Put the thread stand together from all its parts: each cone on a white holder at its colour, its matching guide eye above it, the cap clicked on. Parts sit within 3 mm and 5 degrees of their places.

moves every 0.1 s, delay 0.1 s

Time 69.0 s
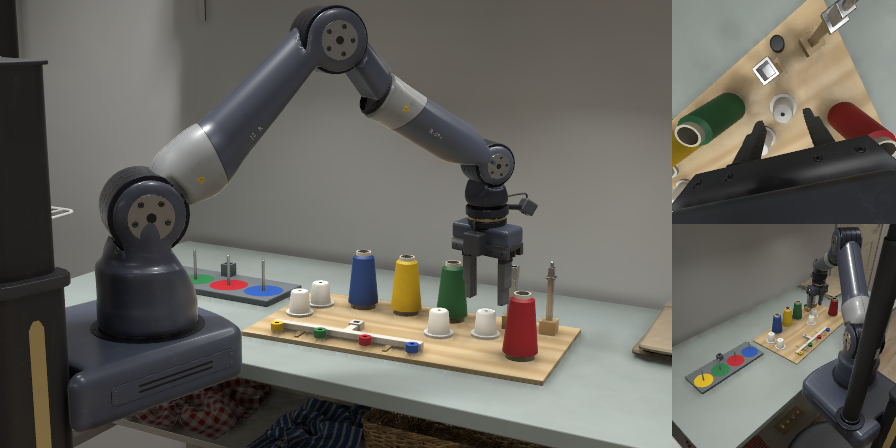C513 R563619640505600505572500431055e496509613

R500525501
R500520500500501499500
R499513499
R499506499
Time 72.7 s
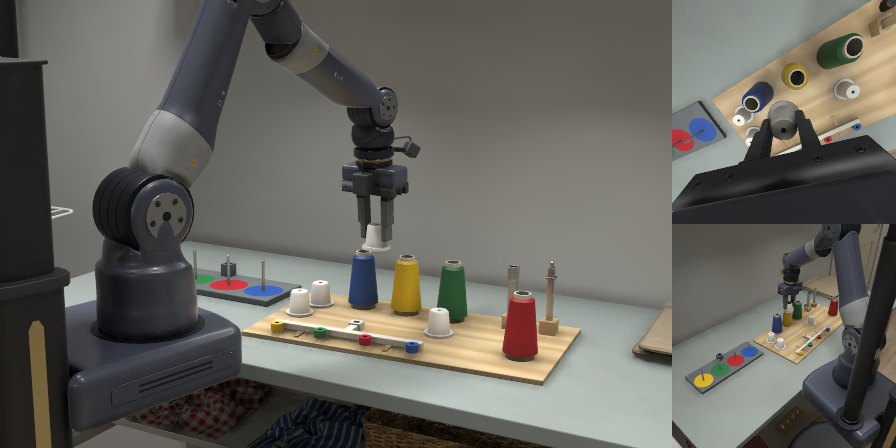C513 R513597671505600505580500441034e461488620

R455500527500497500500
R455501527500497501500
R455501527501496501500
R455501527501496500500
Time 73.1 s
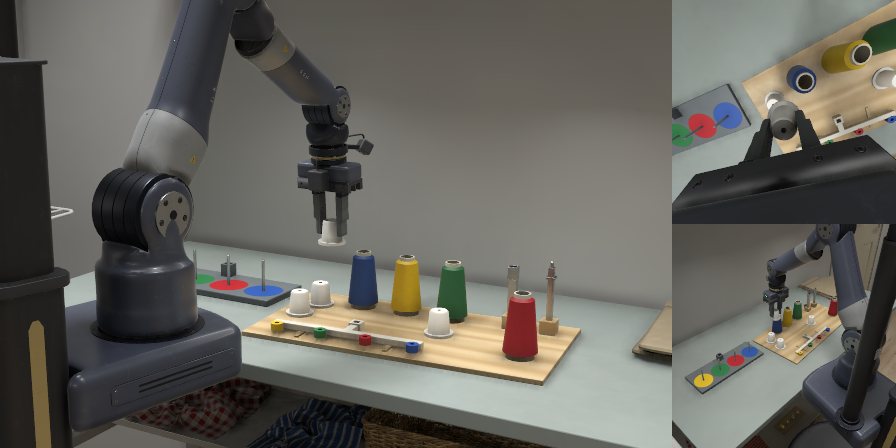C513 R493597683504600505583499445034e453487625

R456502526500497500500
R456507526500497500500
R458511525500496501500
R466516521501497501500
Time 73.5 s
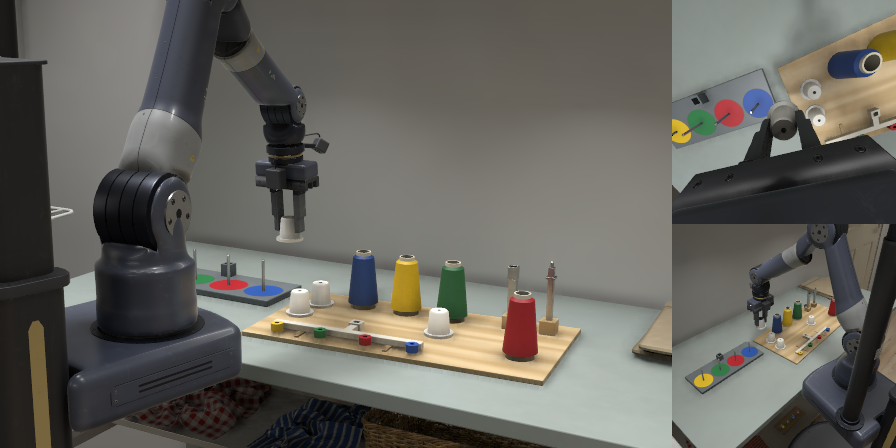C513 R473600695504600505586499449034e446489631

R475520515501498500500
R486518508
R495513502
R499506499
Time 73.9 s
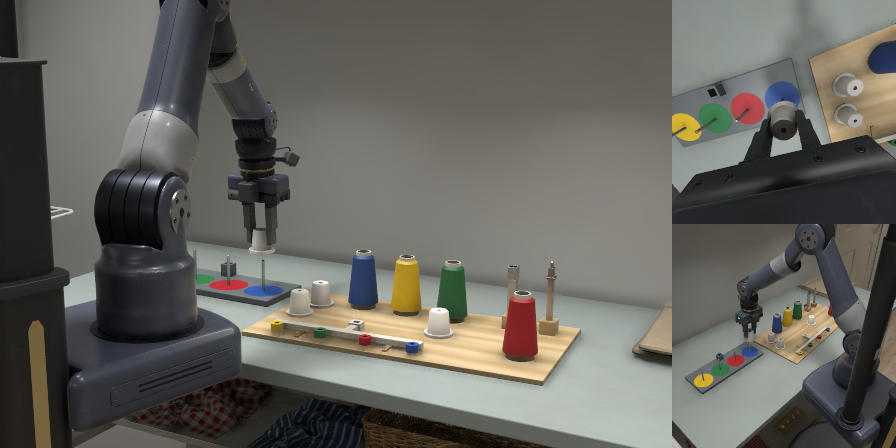C513 R464607701504600506588499452034e444492637

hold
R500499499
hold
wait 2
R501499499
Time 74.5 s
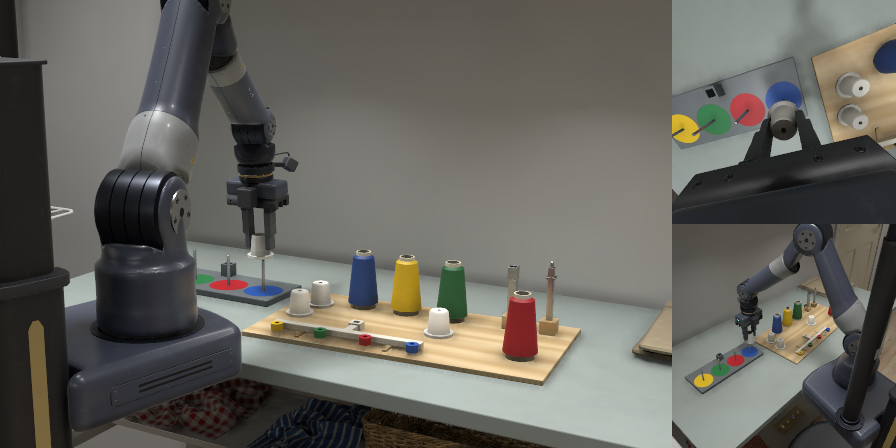C513 R464608701504600506588499452034e444492638

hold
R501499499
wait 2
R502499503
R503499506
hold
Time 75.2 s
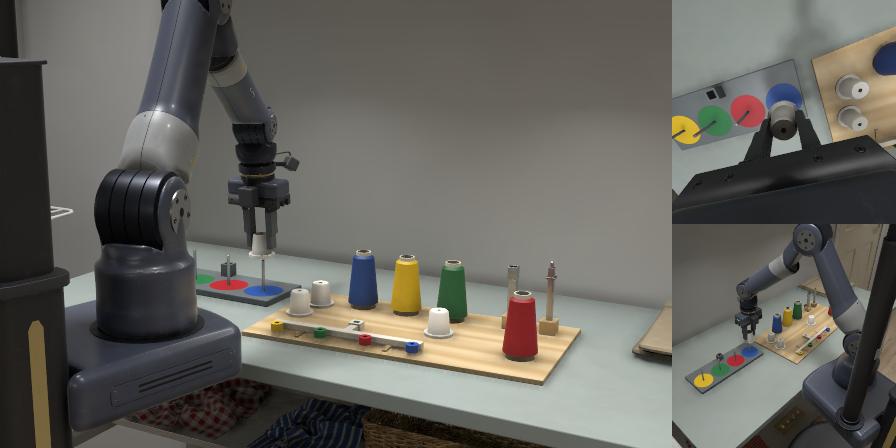C513 R465608702504600506587499452034e445493638

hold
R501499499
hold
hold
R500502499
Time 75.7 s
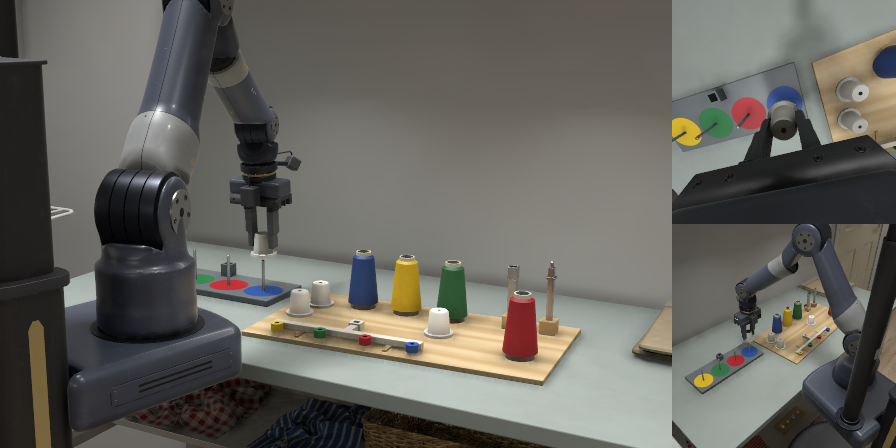C513 R465608703504600506587499452034e445493639

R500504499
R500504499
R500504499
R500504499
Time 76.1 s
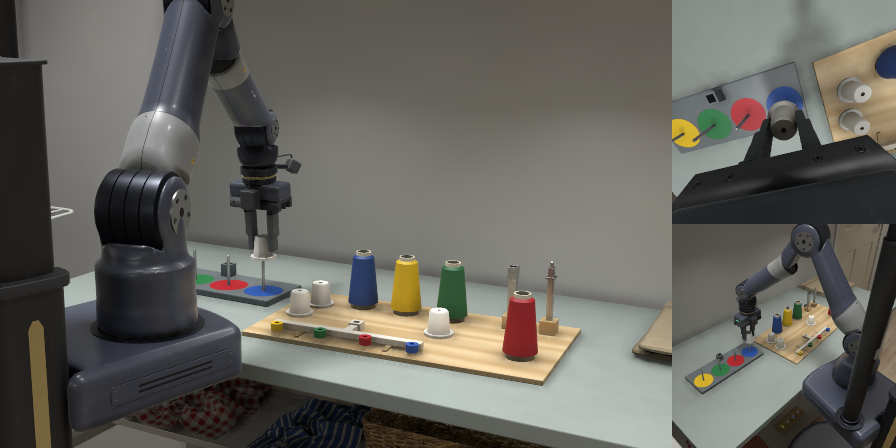C513 R465611703504600506587499452034e445494640

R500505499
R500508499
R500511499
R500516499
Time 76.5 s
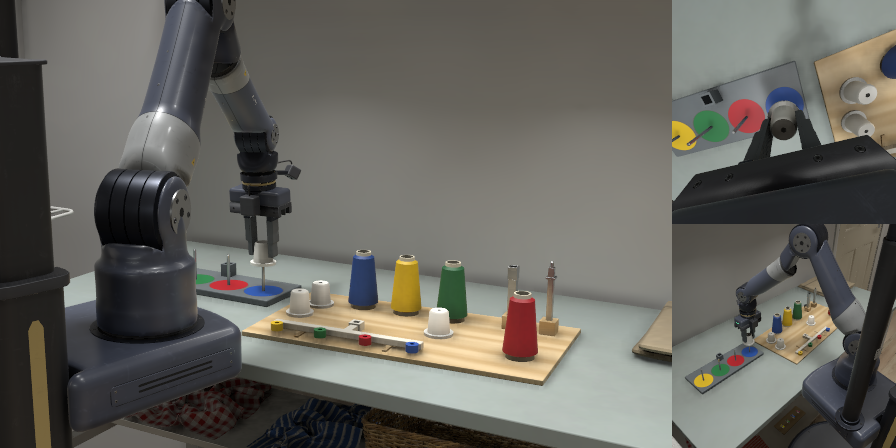C513 R465615702504600506587499452034e446495642

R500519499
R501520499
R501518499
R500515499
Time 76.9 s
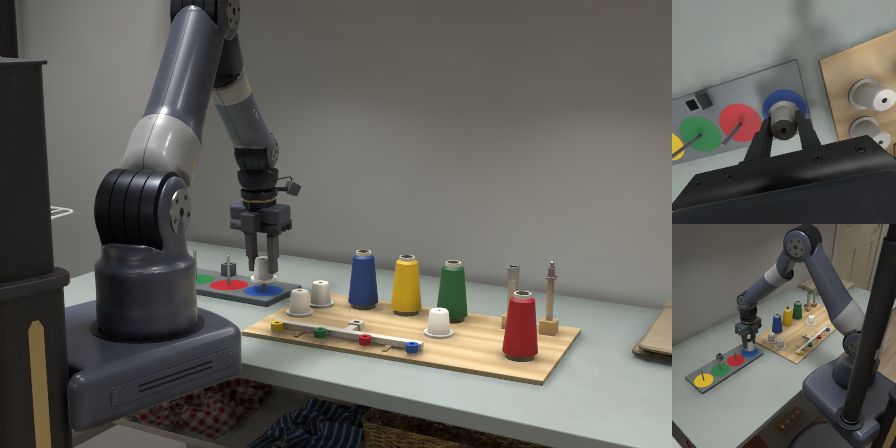C513 R465623702504600506588499452034e447499646

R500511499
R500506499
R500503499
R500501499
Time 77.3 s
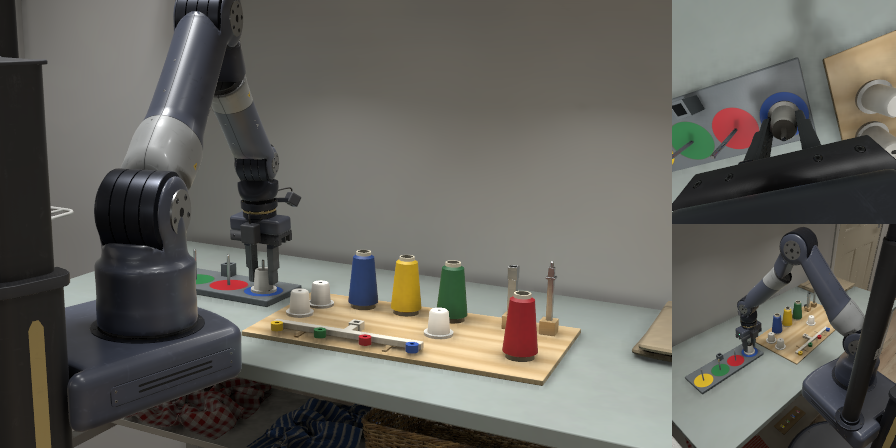C513 R465626703504600506588500452034e447501648

hold
hold
R500500499500500500521
hold
hold
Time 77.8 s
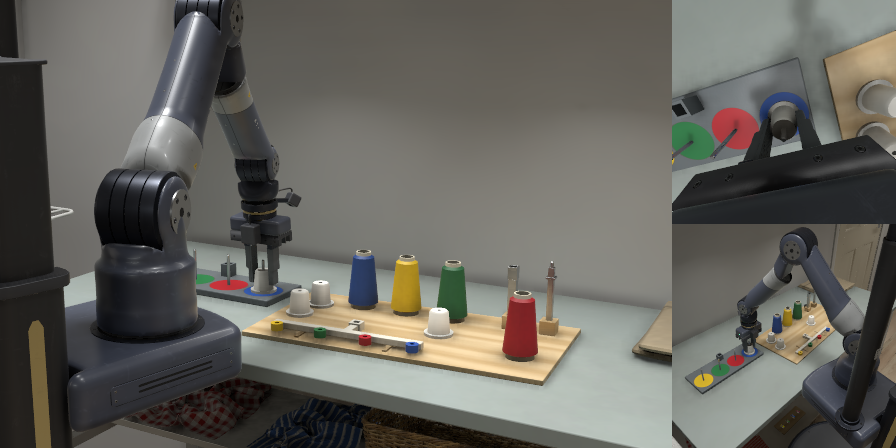C513 R465626702504600506587500452044e448501649

hold
hold
hold
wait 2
R501490499
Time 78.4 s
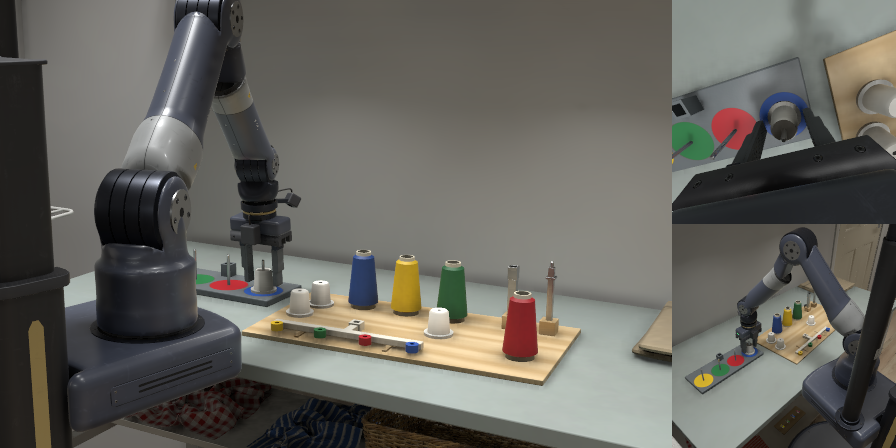C513 R465626702504600506588499452055e448501649

R501479498
R504465496
R509457492
R519459484499500501500
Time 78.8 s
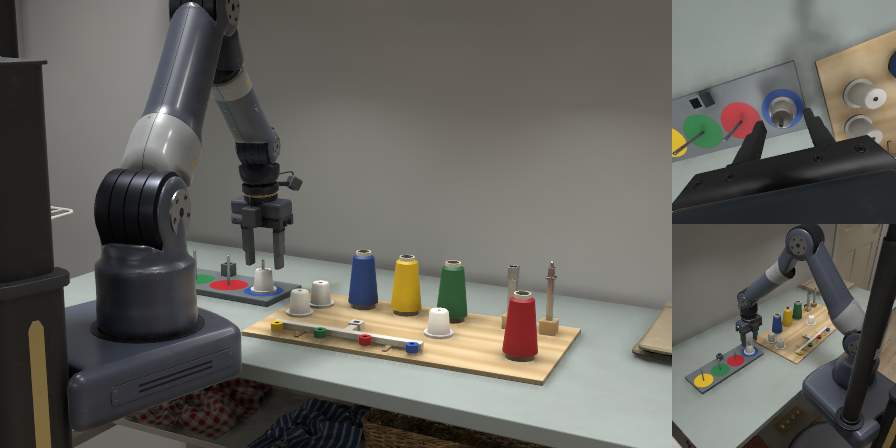C513 R467613701504600506588500452055e446494640

R530468475
R538479470
R541489467499500500500
R542496466
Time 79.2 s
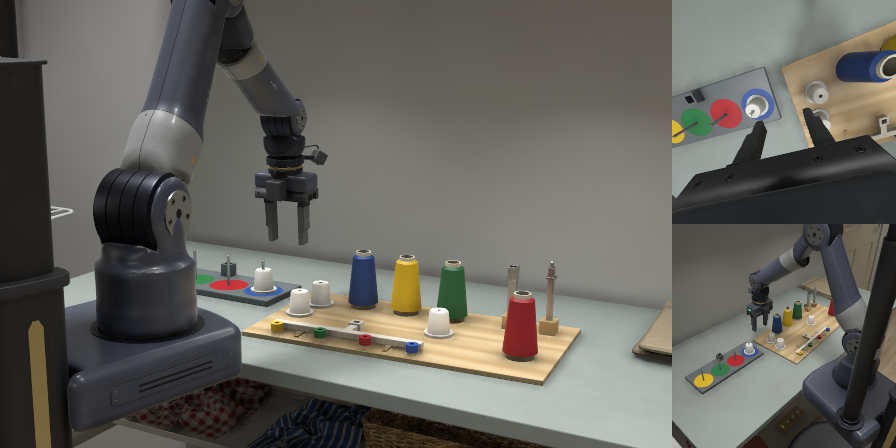C513 R482603689503600505588500452055e451489629

R542500466499500501500
R542501466
R543501465499500500500
R543501466498500500500
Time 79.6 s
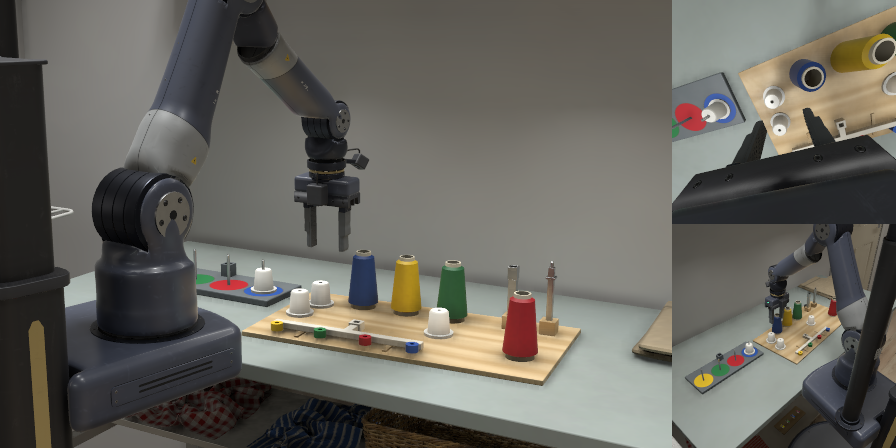C513 R501603674502600504588501452055e459488623

R542502466
R542502466499500500500
R543501466499500500500
R542502466499500500500
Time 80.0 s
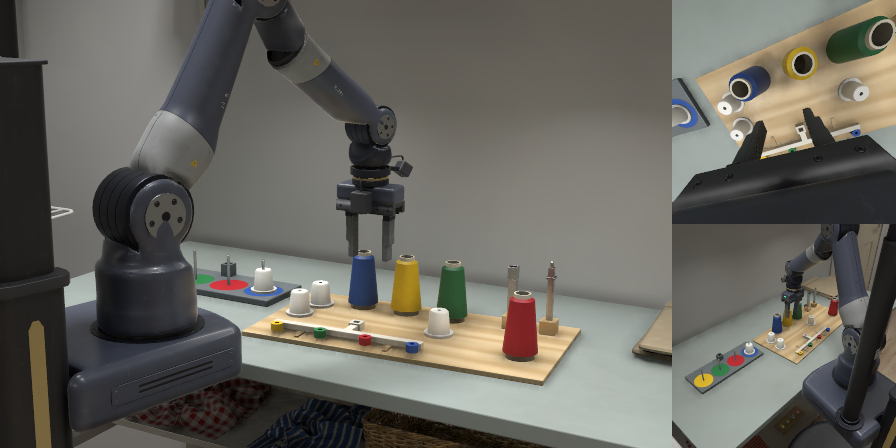C513 R522604658501600502588500452055e468490619

R542504466499500500500
R541509467499500500500
R538515469499500500500
R530521475499500500500
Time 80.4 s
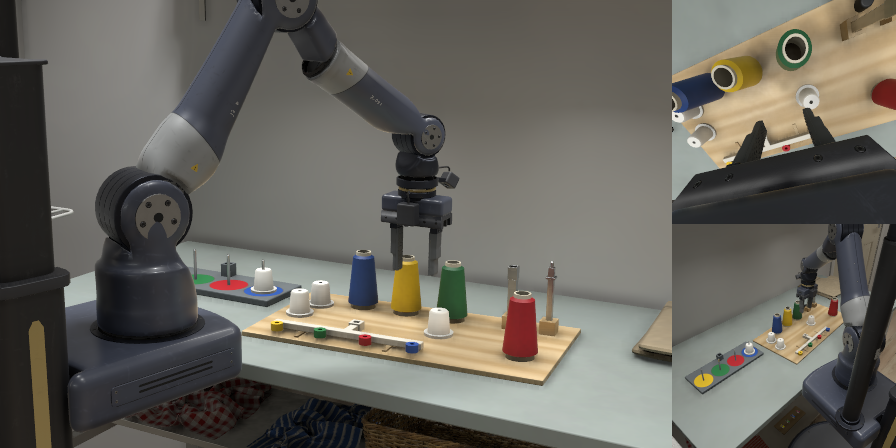C513 R539609644500600501588501452055e480495615

R521524483499500500500
R512521491
R504515496
R500507499
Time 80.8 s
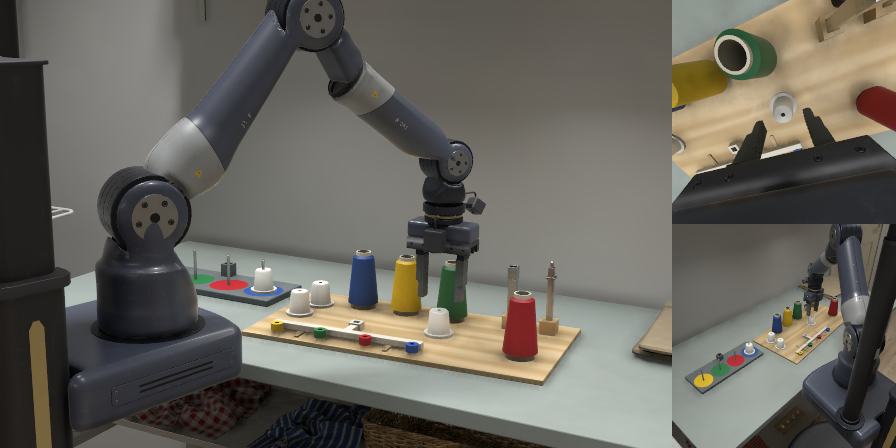C513 R544618641499600500588501452055e487501615

hold
R499499500
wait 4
R499499500
hold
hold
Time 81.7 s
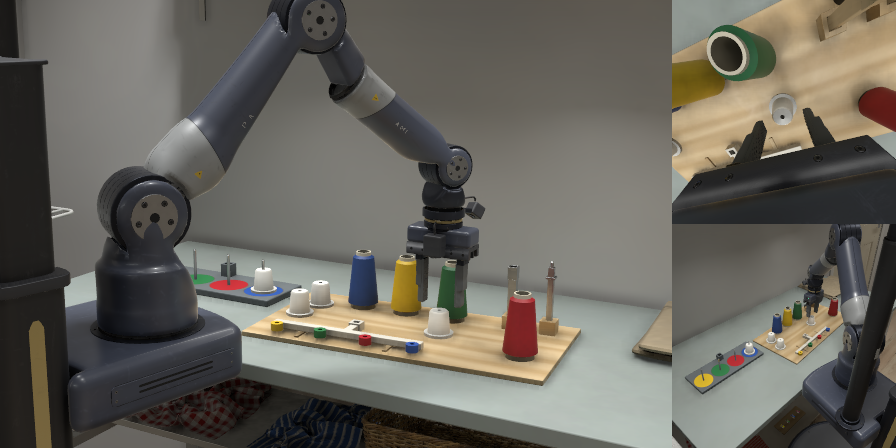C513 R543618641500600500588500452055e487501615

hold
R499505500
R498512501
R498518501
R499519500
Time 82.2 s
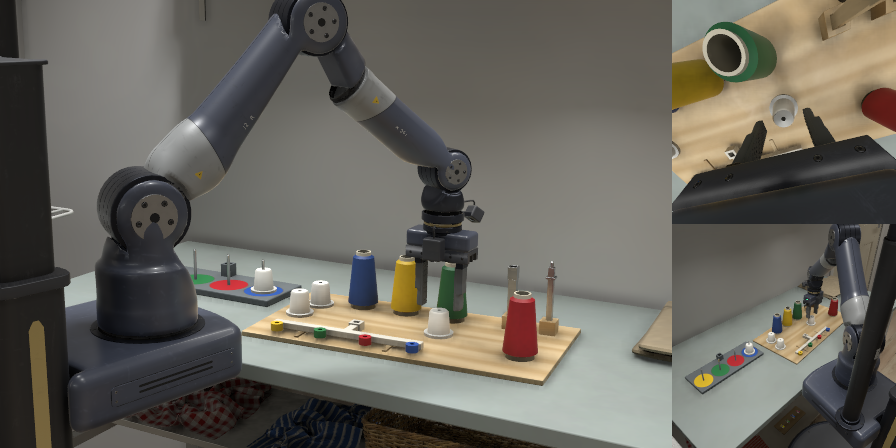C513 R543621641500600500588500452055e489504616

R499516500
R500511500
R500505499
R500501499
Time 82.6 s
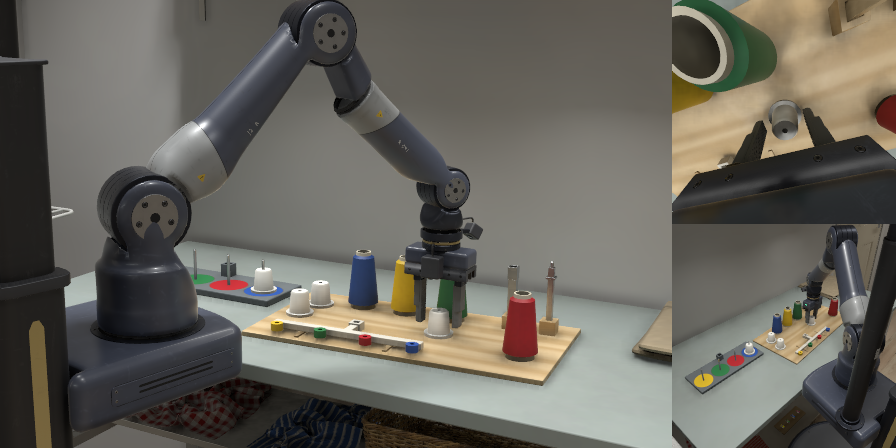C513 R543628641500600500588500452055e492506617

hold
hold
R499499500500500500475
hold
hold
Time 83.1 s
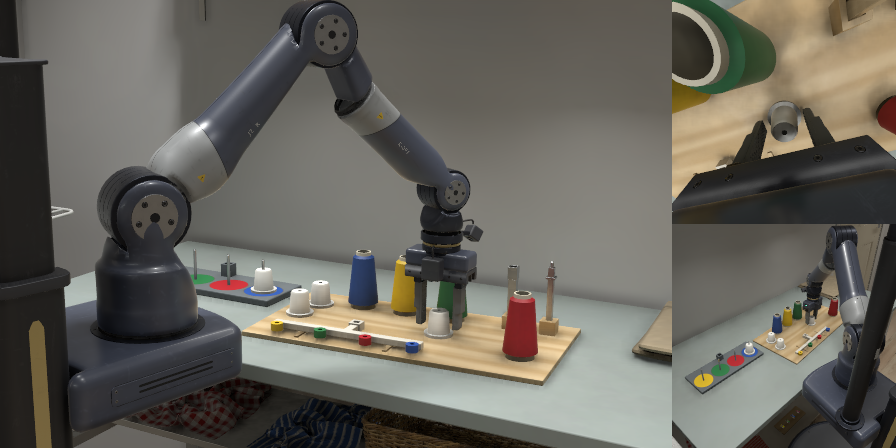C513 R543628641500600500588500452042e492506617

R500500499
hold
hold
R499500500500500500494
